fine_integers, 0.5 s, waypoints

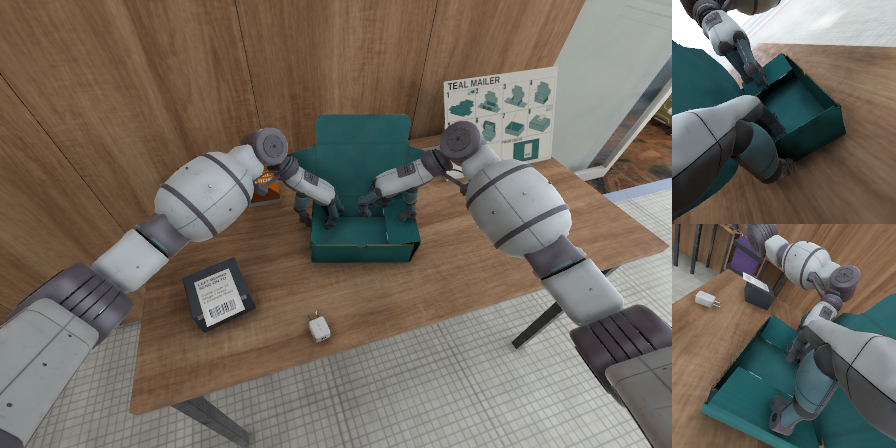R 736 -93 887, 1 18 -98, -6 98 18, 46, tips 23 9 139, 23 97 144, 9 54 93. L 756 77 837, 1 3 -100, -5 100 3, 31, tips 22 -35 153, 30 -86 155, 6 -87 154. Base. Head 2 48. Camera 190 3 1450, 67 3 -74, 4 -100 0
73639,-9314,88729,-887,31079,2813,4631,2262,915,13911,2255,9738,14377,858,5433,9253,75574,7746,83693,-739,31318,429,3130,2172,-3514,15255,2999,-8632,15479,621,-8735,15450,0,0,0,409,8314

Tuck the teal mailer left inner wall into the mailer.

73558,-9502,87699,-719,31202,3575,4914,2162,615,14012,2251,9723,14372,860,5437,9237,75563,8438,83122,-737,31253,1882,2800,2133,-3566,15256,2986,-8206,15425,620,-8665,15410,2,-2,-5,459,8277
